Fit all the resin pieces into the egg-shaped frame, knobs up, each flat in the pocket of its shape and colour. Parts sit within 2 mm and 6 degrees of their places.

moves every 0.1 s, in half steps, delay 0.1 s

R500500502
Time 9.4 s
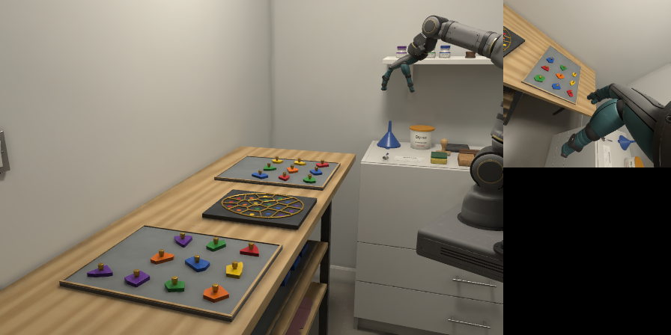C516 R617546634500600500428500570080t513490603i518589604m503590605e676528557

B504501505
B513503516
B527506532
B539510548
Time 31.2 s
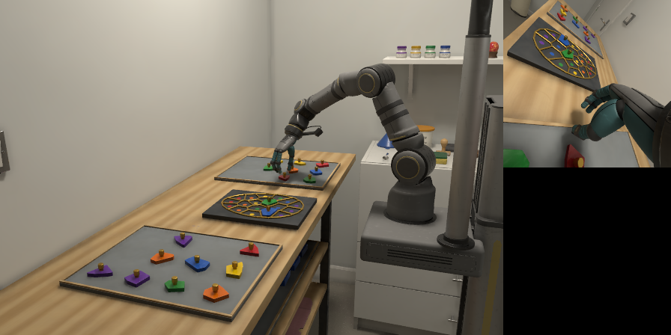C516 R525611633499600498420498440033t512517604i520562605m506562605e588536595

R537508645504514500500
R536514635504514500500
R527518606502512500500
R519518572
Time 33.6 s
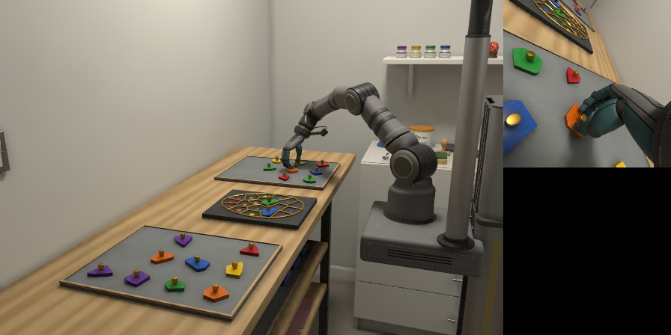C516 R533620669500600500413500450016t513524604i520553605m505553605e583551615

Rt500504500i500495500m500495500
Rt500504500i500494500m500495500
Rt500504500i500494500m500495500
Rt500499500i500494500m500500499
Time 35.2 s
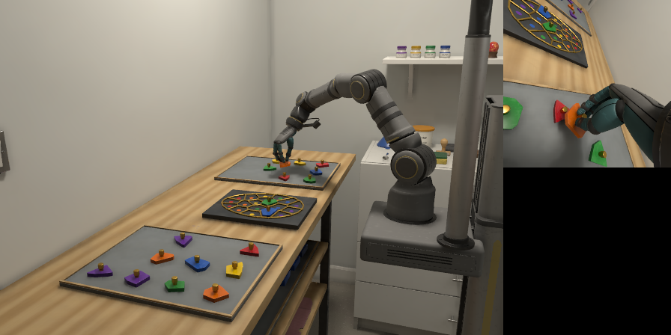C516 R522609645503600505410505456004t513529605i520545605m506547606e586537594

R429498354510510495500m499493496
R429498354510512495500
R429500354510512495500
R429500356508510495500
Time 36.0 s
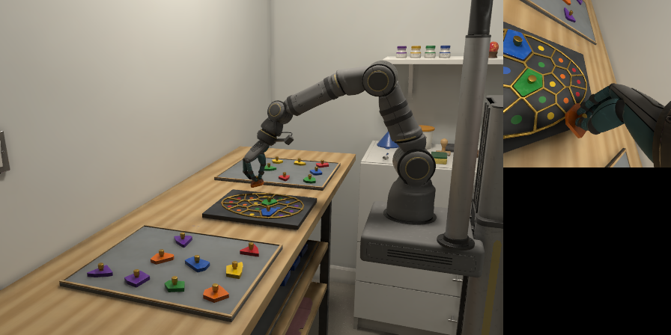C516 R499610598510598514406514468004t513529604i520545605m505547606e587532577

R488518477502502500500
R497510492
R500504500
hold
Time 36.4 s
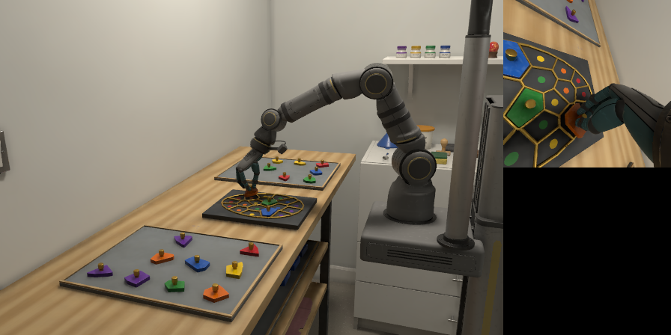C516 R496614591511598516406515470004t513529605i520545605m505547606e584533575

hold
R500500502
hold
Rt500509497m500494497
hold
Rt500510497i499496499
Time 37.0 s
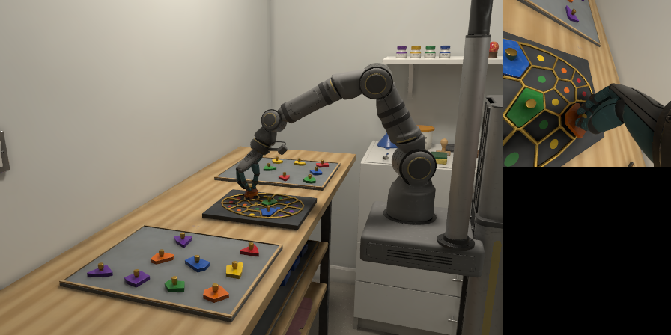C516 R496614591511598516406515470004t513529605i520545605m506547606e584533575

hold
R500500504i499496498
hold
Rm499493497
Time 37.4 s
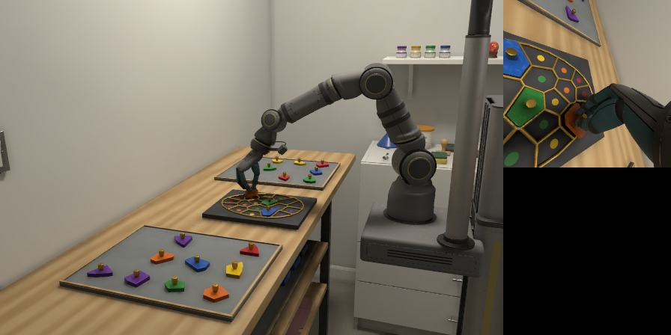C516 R496614591511598516406515470004t513529605i520545605m506547606e584533575

hold
R500498500
R500502500500496500500
R502508502502488498500
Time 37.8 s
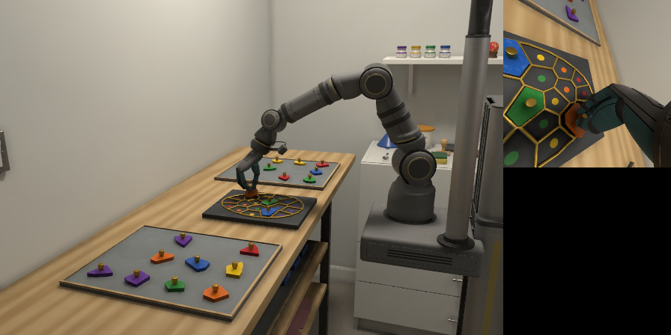C516 R496614591510598516406515469004t513529605i520545605m505547606e584534575

R502512502504486498500
R500510502502490498500
R498508498
R496504496498500500500
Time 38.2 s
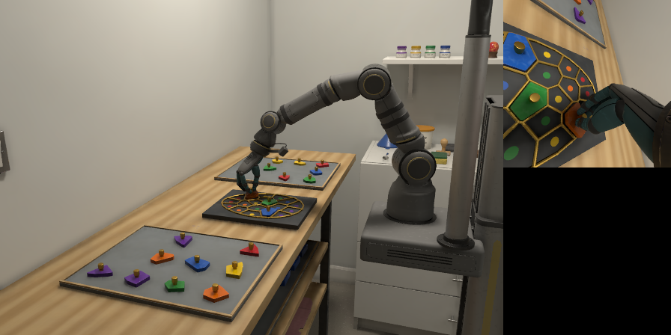C516 R496616591511598518408517464004t513529605i520545605m505547606e583534576

R496504496492500505500
R500504500485500512500
R505508506478500518500
R507510509476500521500
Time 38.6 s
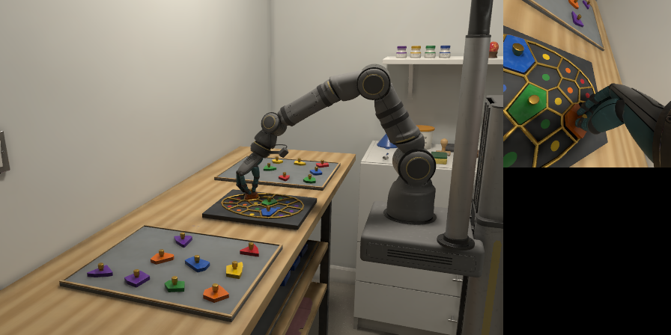C516 R495617591507599512408511463004t512529605i520544605m505547606e583534577

R505508508480500516500t500513496
Ri499498500
R500502502t500511496
Rt500512496
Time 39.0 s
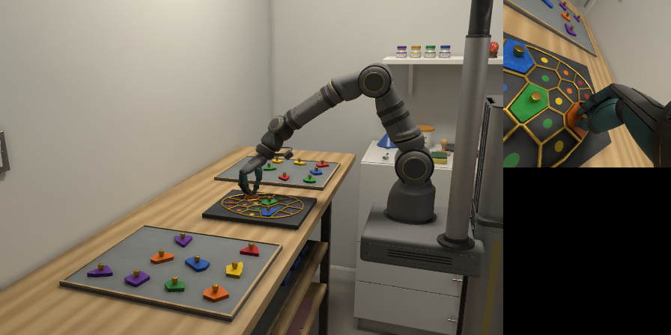C516 R496618592498600502407499462004t512529605i520544605m505546606e585534581

hold
R498502502500500500500
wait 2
Rt500506498i500499499m500497498
R498500502t500501500i500499500m500499500
Rt500499500i500501500m500501500
R500498502t500499500i500502500m500502500
R500492502t500498500i500503500m500503500
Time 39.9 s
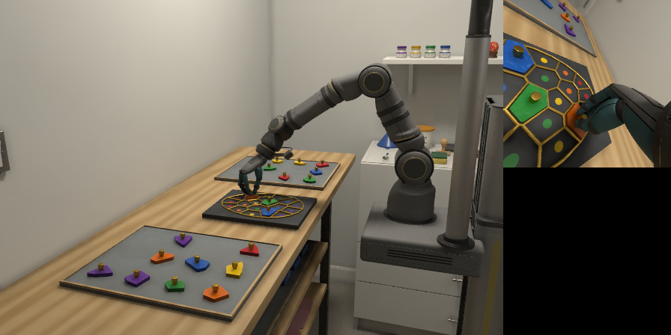C516 R496618592498600502407499462007t512527605i520545605m505547606e585534581

R500486502t500498500i500504500m500503500
R500474502t500493500i500511500m500509500
R505468506500502500500t500489500i500515500m500513500
R521470524500510500500t500492500
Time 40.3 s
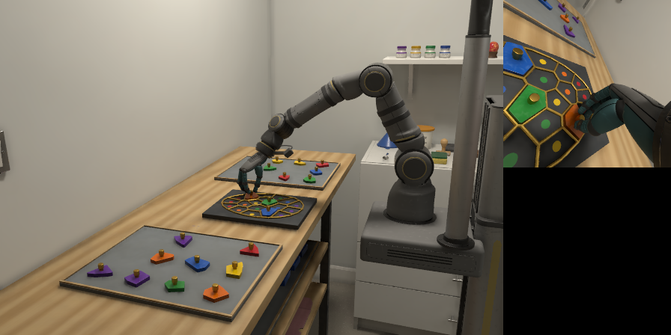C516 R496616592498600502407499462014t512524605i520550605m505552606e586533581

R539480548498520500500
R564490576498534500500
R582496598498544500500
R596498611498550498500
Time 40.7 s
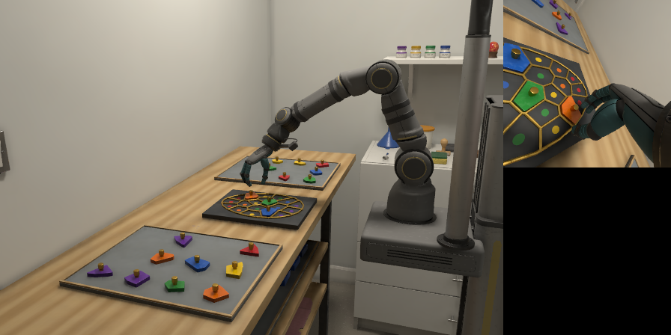C516 R502612599498600501404498472033t512516605i520562605m505563606e592531581

R598500617498552498500t501501500
R598500617500552498500
R598500615500552498500
R600500615500552498500
